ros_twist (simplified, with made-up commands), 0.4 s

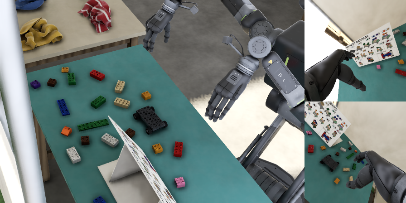R 356 -487 324, 0 0 -100, 100 0 0, 76, tips 15 0 124, 24 90 126, 6 93 125, -10 40 67, -21 39 59. L 500 -59 398, 0 0 -100, -100 0 0, 96, tips 15 12 123, 21 -106 124, 4 -106 125, -13 -107 122, -28 -104 102. Base. Camera 1394 451 1341, -54 -48 -69, -72 69 8

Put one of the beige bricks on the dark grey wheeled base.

right_twist: {linear: {x: 0.092, y: -0.056, z: -0.218}, angular: {x: 0.00, y: 0.01, z: 0.16}}
right_gripper: {position: 0.050}
right_thumb: {thumb_x: 0.000, thumb_y: 0.017, thumb_z: 0.001}
right_index: {index_x: -0.001, index_y: -0.024, index_z: 0.000}
right_middle: {middle_x: 0.002, middle_y: -0.023, middle_z: 0.000}
right_ring: {ring_x: 0.000, ring_y: 0.000, ring_z: 0.000}
right_little: {little_x: 0.000, little_y: 0.000, little_z: 0.000}
left_twist: {linear: {x: 0.001, y: -0.001, z: 0.000}, angular: {x: 0.00, y: 0.00, z: 0.00}}
left_gripper: {position: 0.096}
left_thumb: {thumb_x: 0.000, thumb_y: 0.000, thumb_z: 0.000}
left_index: {index_x: 0.000, index_y: 0.000, index_z: 0.000}
left_middle: {middle_x: 0.000, middle_y: 0.000, middle_z: 0.000}
left_ring: {ring_x: 0.000, ring_y: 0.000, ring_z: 0.000}
left_little: {little_x: 0.000, little_y: 0.000, little_z: 0.000}
cmd_vel: {linear: {x: 0.000, y: 0.000}, angular: {z: 0.000}}
